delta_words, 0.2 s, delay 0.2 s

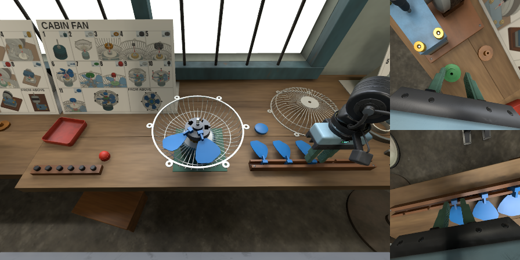R 339 436 242, 0 100 -5, -100 0 -1, 26. L -686 419 283, -17 97 18, 72 0 69, 44. Base. Head 0 52. Camera 1262, 0 79 62, 100 0 0

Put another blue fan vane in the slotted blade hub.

R down 8 near 1 tipaway 0 L right 0 B500500500
